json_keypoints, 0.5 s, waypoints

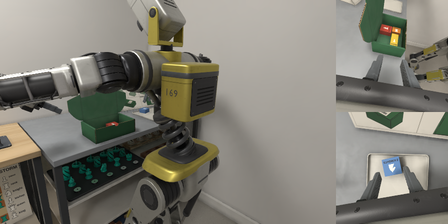R 595 -392 897, 40 10 -91, 25 -97 0, 50. L 438 245 982, 0 -82 -57, -100 0 0, 40. Base. Camera -428 494 1217, 65 -71 -29, -73 -68 3
{"right": {"points": [545.9, -404.6, 1006.5, 585.9, -358.5, 897.5, 603.1, -426.1, 897.5]}, "left": {"points": [437.8, 343.7, 1050.6, 407.7, 245.2, 982.2, 467.6, 245.0, 982.3]}, "base": [0.0, 0.0, 0.000]}

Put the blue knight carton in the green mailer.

{"right": {"points": [562.8, -398.5, 937.9, 599.2, -338.4, 828.8, 623.6, -434.1, 828.9]}, "left": {"points": [437.6, 343.7, 1050.7, 407.7, 245.1, 982.2, 467.6, 245.1, 982.3]}}
